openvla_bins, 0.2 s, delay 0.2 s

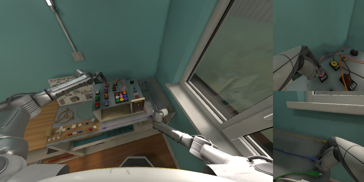R 250 209 963, -13 21 97, 97 -19 17, 1, tips 17 38 134, 17 62 136, 7 48 68, -11 47 60. L -291 -88 860, 46 56 69, 0 78 -63, 0, tips 17 -42 133, 18 -59 135, 7 -48 71, -11 -44 63. Base. Head 0 49. Camera 1637, 0 -66 -75

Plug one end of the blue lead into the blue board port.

128 128 128 128 128 128 0 128 130 127 129 125 126 128 128 128 128 128 128 128 127 128 128 128 128 0 128 129 129 128 127 129 128 128 128 128 127 127 128 128 128 128 128
